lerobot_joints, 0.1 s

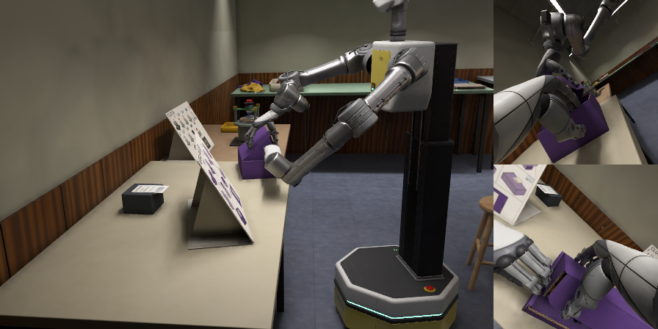R joints 69 28 -81 105 34 -86 95, 632 39 916, 0 0 -100, 100 0 0, 98, tips 9 -5 134, 25 108 136, 6 109 135, -11 109 131. L joints 53 49 -94 72 14 58 42, 599 112 852, 0 -74 -68, 1 68 -74, 39, tips 14 -23 134, 24 -79 135, 6 -79 135, -11 -79 131. Torso joints 746. Base. Camera 846 1962 1385, -7 -96 -28, -100 8 -3
{"right_j1.pos": 69.2, "right_j2.pos": 27.5, "right_j3.pos": -80.7, "right_j4.pos": 105.3, "right_j5.pos": 33.9, "right_j6.pos": -85.5, "right_j7.pos": 95.4, "right_grip.pos": 94, "right_thumb_x.pos": 9.4, "right_thumb_y.pos": -5.3, "right_thumb_z.pos": 133.8, "right_index_x.pos": 25.2, "right_index_y.pos": 108.4, "right_index_z.pos": 135.7, "right_middle_x.pos": 6.2, "right_middle_y.pos": 108.9, "right_middle_z.pos": 135.4, "right_ring_x.pos": -11.2, "right_ring_y.pos": 108.9, "right_ring_z.pos": 131.5, "left_j1.pos": 53.0, "left_j2.pos": 49.0, "left_j3.pos": -93.7, "left_j4.pos": 71.8, "left_j5.pos": 14.2, "left_j6.pos": 58.3, "left_j7.pos": 42.1, "left_grip.pos": 38, "left_thumb_x.pos": 14.0, "left_thumb_y.pos": -23.0, "left_thumb_z.pos": 134.1, "left_index_x.pos": 24.4, "left_index_y.pos": -78.6, "left_index_z.pos": 135.3, "left_middle_x.pos": 5.9, "left_middle_y.pos": -78.7, "left_middle_z.pos": 135.2, "left_ring_x.pos": -10.8, "left_ring_y.pos": -79.2, "left_ring_z.pos": 131.5, "t1.pos": 745.5, "forward.pos": 0.0, "left.pos": 0.0, "turn_left.pos": 0.0}

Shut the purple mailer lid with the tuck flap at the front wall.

{"right_j1.pos": 66.7, "right_j2.pos": 26.9, "right_j3.pos": -84.4, "right_j4.pos": 106.1, "right_j5.pos": 24.9, "right_j6.pos": -85.7, "right_j7.pos": 99.7, "right_grip.pos": 80, "right_thumb_x.pos": 10.1, "right_thumb_y.pos": -1.1, "right_thumb_z.pos": 134.7, "right_index_x.pos": 25.1, "right_index_y.pos": 108.4, "right_index_z.pos": 135.7, "right_middle_x.pos": 6.2, "right_middle_y.pos": 109.0, "right_middle_z.pos": 135.4, "right_ring_x.pos": -11.2, "right_ring_y.pos": 109.0, "right_ring_z.pos": 131.4, "left_j1.pos": 53.1, "left_j2.pos": 48.7, "left_j3.pos": -94.4, "left_j4.pos": 71.2, "left_j5.pos": 13.8, "left_j6.pos": 57.7, "left_j7.pos": 42.4, "left_grip.pos": 24, "left_thumb_x.pos": 13.9, "left_thumb_y.pos": -23.1, "left_thumb_z.pos": 134.1, "left_index_x.pos": 25.5, "left_index_y.pos": -77.6, "left_index_z.pos": 135.3, "left_middle_x.pos": 5.5, "left_middle_y.pos": -58.1, "left_middle_z.pos": 129.3, "left_ring_x.pos": -10.9, "left_ring_y.pos": -79.1, "left_ring_z.pos": 131.5, "t1.pos": 744.7, "forward.pos": 0.0, "left.pos": 0.0, "turn_left.pos": 0.0}
